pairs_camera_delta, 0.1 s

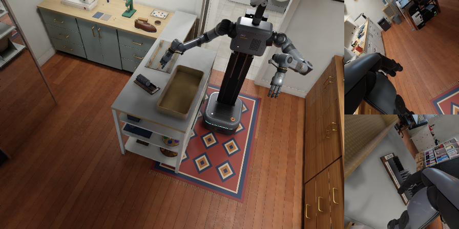R -77 -449 2187, -42 45 79, -47 64 -61, 35, tips 17 11 124, 27 81 125, 6 43 74, -13 40 66. L 697 -176 1697, -6 60 80, 29 -75 59, 96, tips 17 13 122, 29 -106 123, 6 -107 125, -18 -107 121. Base. Camera 1583, 6 -60 -79

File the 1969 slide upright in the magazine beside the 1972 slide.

R: position x=+25 y=-18 z=+32 rotation rx=-0.6 ry=-0.3 rz=-3.6 thumb thumb_x=-1 thumb_y=+0 thumb_z=+0 index index_x=+0 index_y=+0 index_z=+0 middle middle_x=+0 middle_y=+0 middle_z=+0 ring ring_x=+0 ring_y=+0 ring_z=-1 | L: position x=+0 y=+0 z=+0 rotation rx=+0.1 ry=+0.0 rz=+0.0 | base forward=+0 left=+0 turn_left=+0.0
